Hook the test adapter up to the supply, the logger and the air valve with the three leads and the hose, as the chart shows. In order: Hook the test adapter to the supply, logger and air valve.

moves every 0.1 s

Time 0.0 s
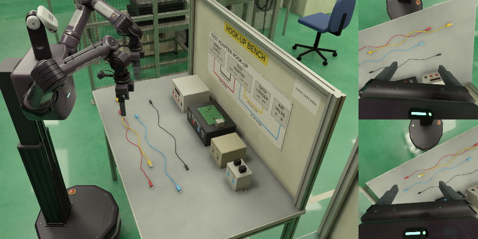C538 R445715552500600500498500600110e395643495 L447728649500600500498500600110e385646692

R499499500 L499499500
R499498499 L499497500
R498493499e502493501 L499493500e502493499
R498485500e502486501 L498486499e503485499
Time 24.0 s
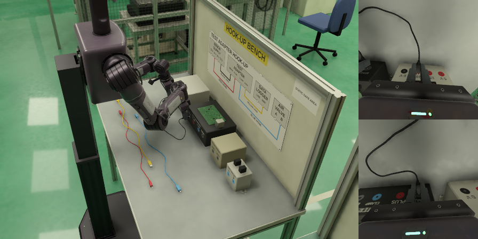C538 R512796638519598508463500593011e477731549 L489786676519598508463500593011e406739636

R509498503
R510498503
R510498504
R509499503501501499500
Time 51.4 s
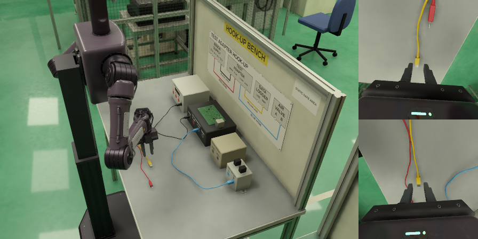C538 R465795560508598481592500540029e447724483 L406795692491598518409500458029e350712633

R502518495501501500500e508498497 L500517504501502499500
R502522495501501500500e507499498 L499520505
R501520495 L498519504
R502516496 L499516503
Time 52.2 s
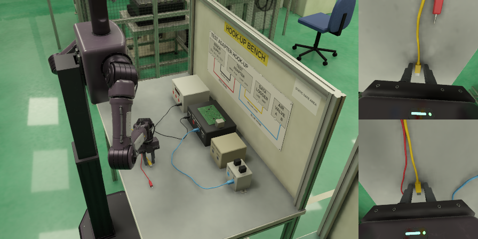C538 R466807557508598481592500539029e450723483 L405807695492598519408501460029e349711638

hold
R500500499500501500471 L500499500500500500471
hold
hold
hold
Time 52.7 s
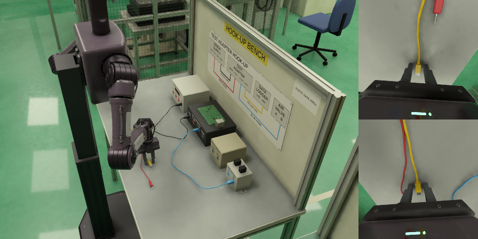C538 R467807557508598481592500538029e450723483 L405806695492598519408501460025e349711638

hold
hold
hold
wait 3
R499494501500498500500 L500494498500502500500
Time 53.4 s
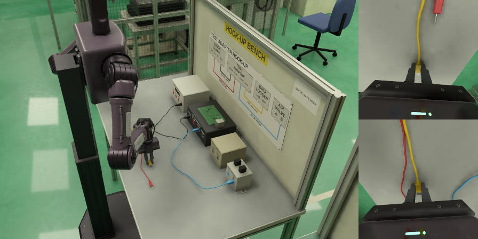C538 R467807557508598481592500538014e450723483 L405806695492598519408501460014e349711638

R499487502500497500500 L501487496500504500500
R498476504500494500500 L502476494500506500500e495493496
R498467505500491500500 L504467491500508500500e494493494
R501464505500489500500 L509464486500511500500e496495494
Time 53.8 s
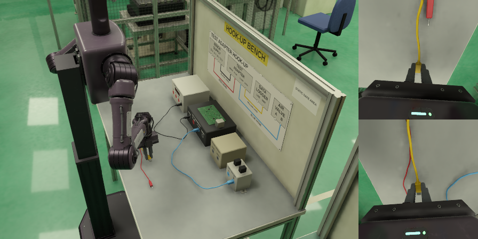C538 R466799559509598482589500545014e451722482 L406799694494598520406501466014e347708636

R506467504500488500500 L516468481500513501500e499499496
R513477501500488500500 L524478475500513501500e502503501
R520488499500488500500 L532488470500513500500e506506505
R523496498500487500500 L537495468500513500500e507509508
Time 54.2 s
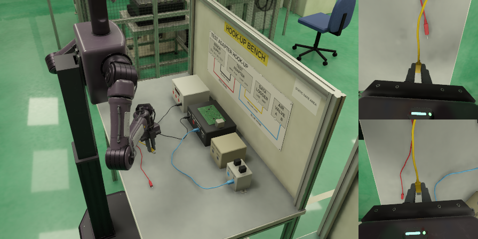C538 R471787560512598484578500562014e448722481 L416787683498598521401500487014e347709636

R525499497500487500500 L539499466500513500500e509510513
R526500495500488500500 L539500465499513500500e511513517
R525500495500488500500 L539499464499513499500e516515518
R525500496500487499500 L539500465500513499500
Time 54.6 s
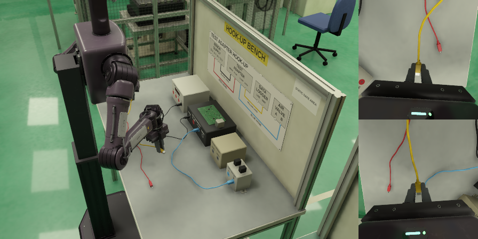C538 R482786559515598487565500576014e442723483 L434786668502598521400500507014e353714643

R525499496500487499500 L539500465500513500500
R525499496500488500500 L539500465499513500500
R525500495500488500500 L539500464499513500500
R525500495500488499500 L538500464500513500500
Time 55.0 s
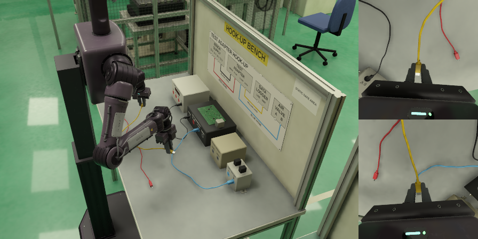C538 R494786557517598490549500587014e435725488 L452786653506598520404500527014e365725647

R525499495500487499500 L539499465500513499500
R525499496500487500500 L539499465500513499500e540521495
R525500496500488500500 L538500465499513500500e542520490
R525499496500488499500 L538500465499513500500e542516490
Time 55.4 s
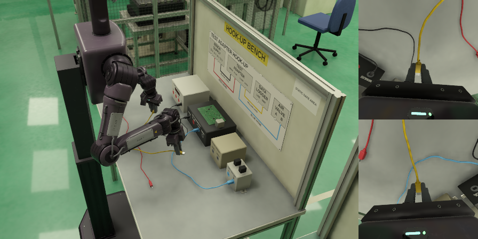C538 R504787556519598493534500594014e431729497 L467786640510598519410500543014e383734647

R525499496500487499500 L538499464500513500500e542513491
R525499495500487500500 L539499464500513500500e543511491
R524499495500488500500 L539499465499513499500e544508491
R524499496500488500500 L538499465499513499500
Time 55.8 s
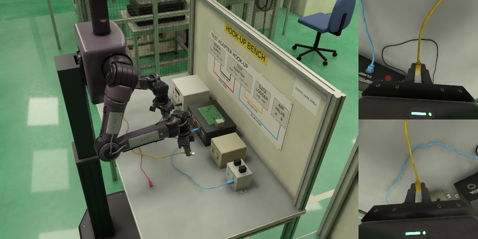C538 R517786554520598498512500599014e431734508 L487786623513598516422500563014e402739643

R525499497500488500500 L538499465499513500500
R524499497500488500500 L538499465500513500500
R524499496499487499500 L538499466500513499500
R524499496499487499500 L537499466499513499500
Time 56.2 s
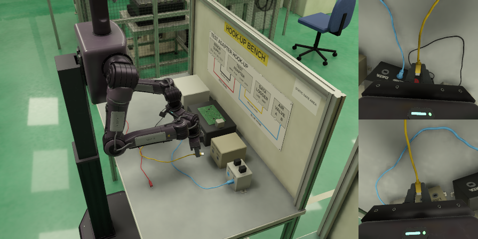C538 R526786553520598501496500600014e436737519 L503786609515598514434500575014e422738640

R524499496500488500500 L536499466499513500500
R520501497500488500500 L532501471499513500500
R516505499500488500500 L527504478499513499500
R512513500500489499500 L519512486499512499500e530485506
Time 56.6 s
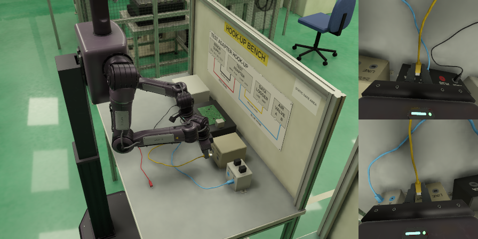C538 R538788551519598505474500597014e444739525 L520788595518598510453500588014e439732637

R509519501500490499500 L511519493499510499500
R505517501500493500500 L505518500499507500500
R501512501500496500500 L502513502500504500500
R499506501 L499506502
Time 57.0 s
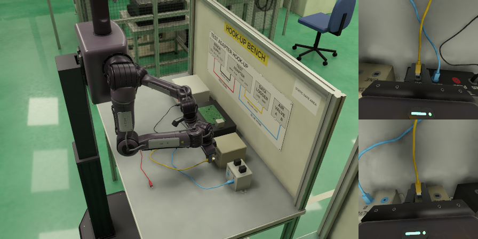C538 R541795552519598507464500593014e449739520 L524795593519598508463500593014e446728640

L498501501
hold
hold
hold
hold
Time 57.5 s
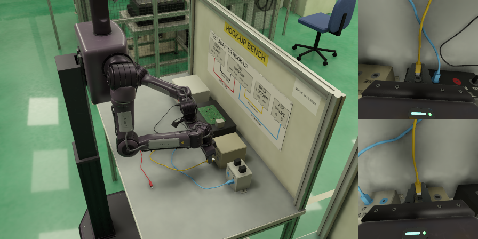C538 R541796552519598507463500593014e449739519 L524796593519598508463500593014e446728640

R499498501 L498499501
R498498502 L498499502
L498499502
hold
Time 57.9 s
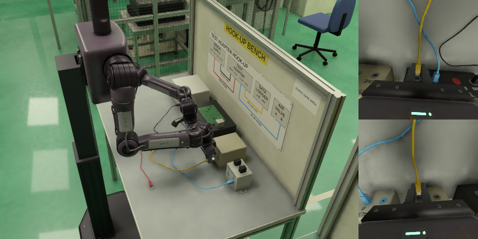C538 R540796552519598507463500593014e449739519 L524795594519598508463500593014e446728641

hold
L500499501
L501499502
L503499502
L504499503
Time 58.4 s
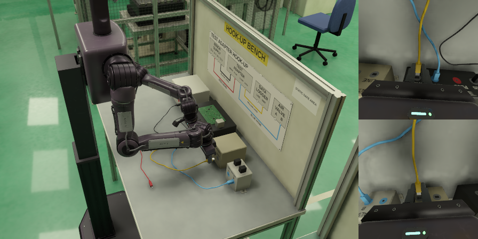C538 R540796552519598507463500593014e449739519 L525795594519598508463500593014e447728641

L505499503
L506499503
L506499503
L506499503
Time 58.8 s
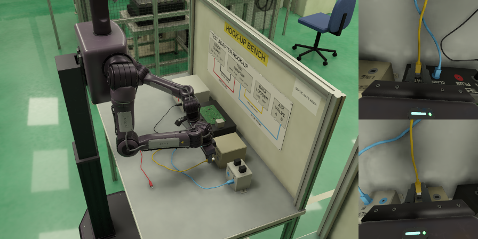C538 R540796552519598507463500593014e449739519 L528795596519598508463500593014e449727640

L506499503
L508500504
L508500504
L509500505
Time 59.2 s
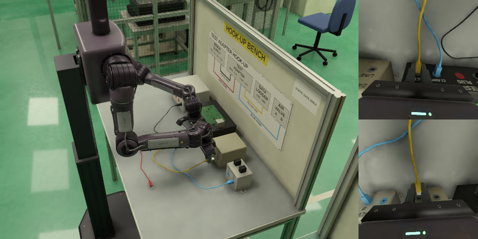C538 R540796552519598507463500593014e449739519 L530795596519598508463500593014e450726639

L510500505
L509500504
hold
hold
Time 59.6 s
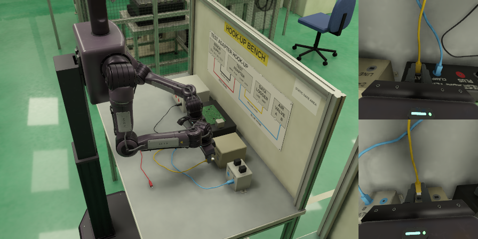C538 R540796552519598507463500593014e449739519 L531795597518598508464500593014e452725639

hold
L503500502
L499500501
L498500500
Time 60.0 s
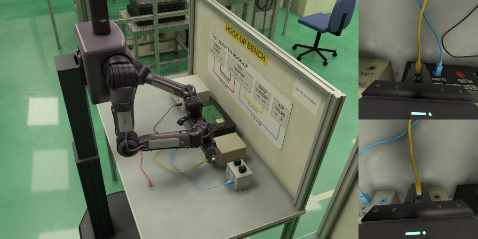C538 R541796552519598507463500593014e449739519 L531795596519598508463500593014e451726640

L497500500
hold
hold
hold
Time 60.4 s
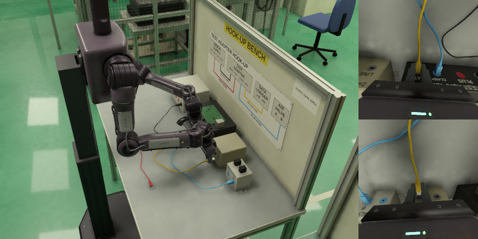C538 R541796552519598507463500593014e449739519 L531795596520598508463500593014e450726640

hold
R499499501 L497500500499500500515
R501499501
R503499501 L497500500500500501500
R505499502
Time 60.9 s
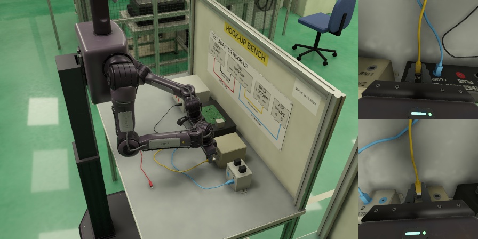C538 R541796552519598507463500593014e450739520 L530795596520598507463501593014e450726640

R506499503
R506499503
R506499503
R507499504
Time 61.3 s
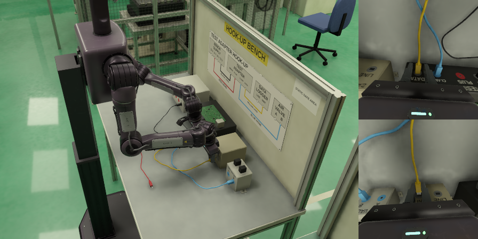C538 R544796553519598507463500593014e453739520 L530796596519598507463500593029e450726640

R506499504
R507499503501500499500
R509499504
R509499504
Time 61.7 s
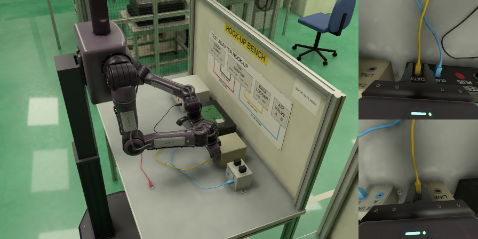C538 R546796554518598508463500593014e455739521 L530795596519598507463500593029e450726640

R509499504
R508499503
R506499503
hold
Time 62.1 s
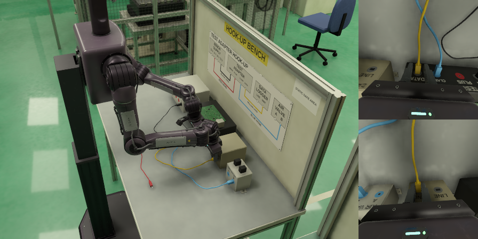C538 R547796555518598507463500593014e457738522 L530795596519598507463500593029e450726640

hold
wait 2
L501500501
hold
hold
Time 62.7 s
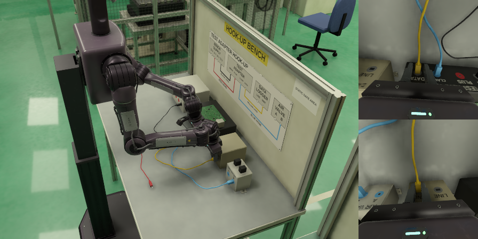C538 R547796555518598507463500593014e457738522 L530795596519598507463500593029e450726640

hold
R503499502
R499499500
R498499500 L500500501
R497499500
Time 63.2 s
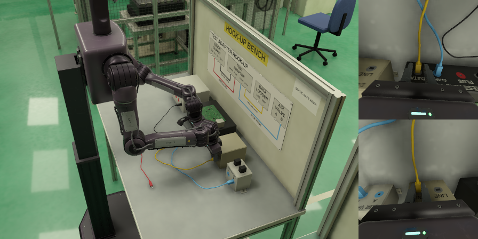C538 R547796555519598508463500593014e455739521 L531796597519598507463500593029e450726640

hold
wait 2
R497499500500500500515
hold
hold
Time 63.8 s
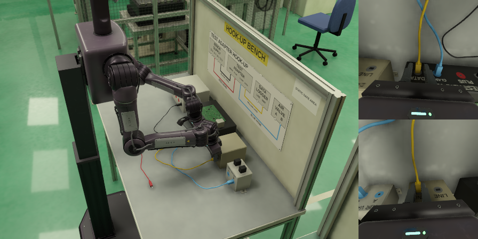C538 R547796555519598508463500593014e455739521 L531796597519598507463500593029e450726640

hold
hold
hold
R499498501 L499499500
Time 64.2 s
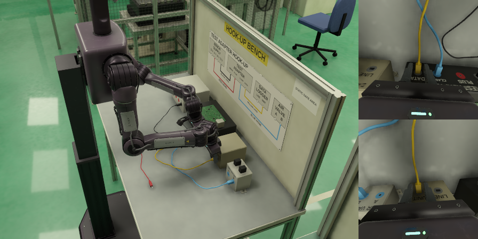C538 R547796554519598508463500593029e454739521 L530796596519598507463500593029e450726640

R499494501500502500500 L498494500500498500500
R497489500500504500500 L497489500500496500500
R494482499499508500500 L493482500500492500500
R491478497499511500500 L488478502500488499500
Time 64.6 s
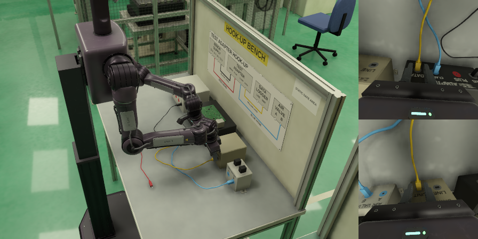C538 R546793554519598507467500595029e453739523 L530793596518598508459500591029e448727638

R486482495500514500500 L482483507500485499500
R482490493500516500500 L475492514500483500500
R479496491500517500500 L467497520500482500500
R475498489500517500500 L461499523500482500500
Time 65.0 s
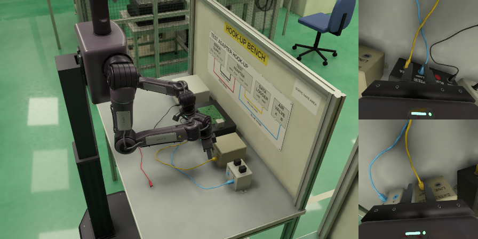C538 R540786551521598502489500599029e444739523 L521786600517598512439501579029e436734637

R472499488500517500500 L458500525501482500500e462513503
R472499488500517500500 L458500526501482500500e462510503
R473500488500517500500 L458500526500482500500e459507505
R473500488500517500500 L458500526500482501500
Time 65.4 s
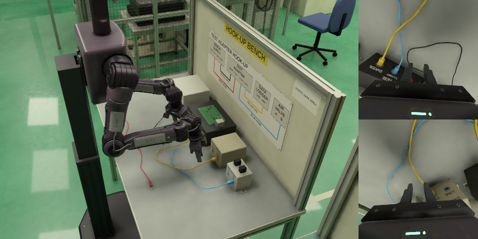C538 R529786546520598497516499599029e433736516 L503786611513598516419501559029e417739639

R472500487500517500500 L458500526501482501500
R472500488500517500500 L458500526501482500500
R472499488499517500500 L457500525500482500500
R472499488500517500500 L457500525500482500500
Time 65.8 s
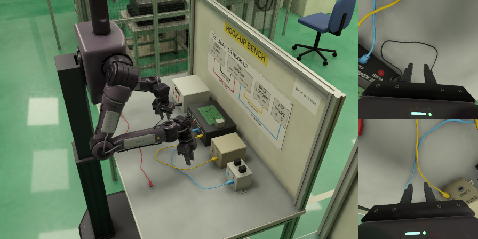C538 R516786539519598491544500590029e424731506 L482786623507598519405501532029e398738642

R473500487500517500500 L458500525500482500500
R473500487500517500500 L458500526500482500500
R473500488500516500500 L458500526501482501500e461486505
R472500488500516500500 L458500525501483501500e461484503
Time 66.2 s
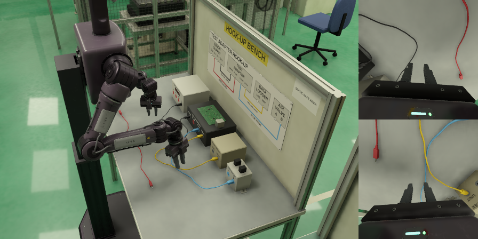C538 R504786533516598487565499576029e417724497 L463786634501598521400500504029e380733646

R472500487500517500500 L458500524500483500500e461480504
R473499487500517500500 L458500525500482500500
R473499487500517500500 L458500525500482500500
R473500488500517500500 L459500525501482500500
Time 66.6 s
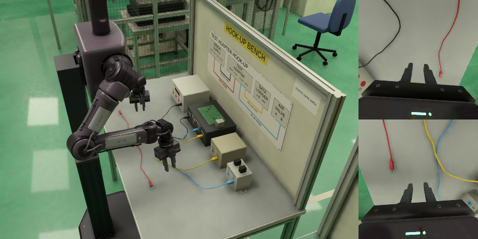C538 R492786528512598483583499556029e410715490 L445787645496598520403500477029e362722646

R475500489499515500500 L462499523501484500500
R479500490499513501500 L468499519500487500500
R486500493500509501500 L478500513500491501500
R491500496500505500500 L487500508501494501500
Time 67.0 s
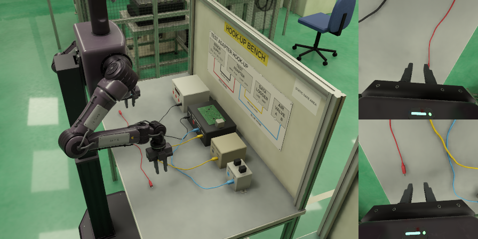C538 R484786524508598481592500540029e407708486 L432786652492598519409500459029e351712642

R496500498500502500500 L494499504
hold
L500500500500500500500
hold
